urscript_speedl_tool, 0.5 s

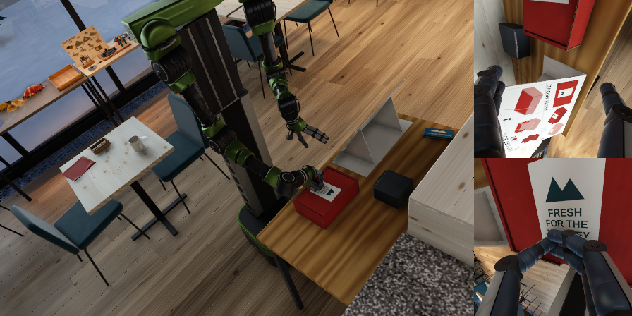R 10 1185 999, 37 88 29, -65 47 -60, 0, tips 0 -6 144, 12 2 145, -12 2 144. L 28 1075 1148, 53 79 -31, -57 61 55, 126, tips 0 75 145, 12 -74 147, -12 -74 147. Base. Camera 2102, -21 66 72, 95 30 0

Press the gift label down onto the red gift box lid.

speedl(in_tool([-0.020, 0.015, -0.136, 0.05, 0.00, 0.02]), a=5) # right
rq_move(44) # right
set_thumb([0.000, -0.135, 0.006]) # right
set_index([0.000, 0.136, 0.003]) # right
set_middle([0.000, 0.121, 0.008]) # right
speedl(in_tool([-0.001, 0.000, 0.000, 0.00, 0.00, 0.00]), a=5) # left
rq_move(0) # left
set_thumb([0.000, 0.000, 0.000]) # left
set_index([0.000, 0.000, 0.000]) # left
set_middle([0.000, 0.000, 0.000]) # left
set_base([0.000, 0.000, 0.000])
